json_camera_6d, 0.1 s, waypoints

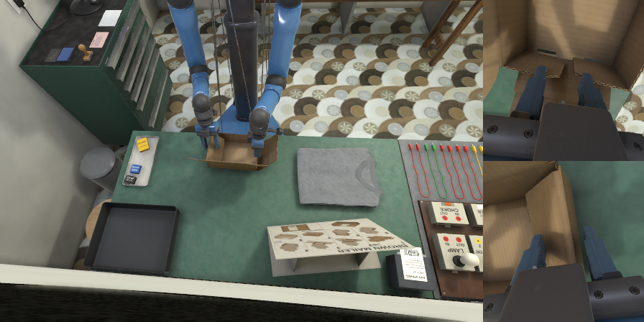R -141 -69 1186, 12 78 61, -98 -2 22, 50. L 75 -50 1146, 3 50 86, 12 -86 50, 43. Base. Camera 1088, -6 -44 -90
{"right": {"position": [-0.141, -0.069, 1.186], "rotation": [-0.183, 0.622, -0.761, -0.975, -0.016, 0.220], "gripper": 0.050}, "left": {"position": [0.075, -0.050, 1.146], "rotation": [-0.992, -0.088, 0.088, 0.121, -0.860, 0.496], "gripper": 0.043}, "base": [0.000, 0.000, 0.000]}

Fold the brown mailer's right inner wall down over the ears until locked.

{"right": {"position": [-0.149, -0.052, 1.203], "rotation": [-0.107, 0.575, -0.811, -0.994, -0.086, 0.070], "gripper": 0.050}, "left": {"position": [0.077, -0.043, 1.159], "rotation": [-0.992, -0.088, 0.093, 0.122, -0.871, 0.475], "gripper": 0.046}, "base": [0.000, 0.000, 0.000]}
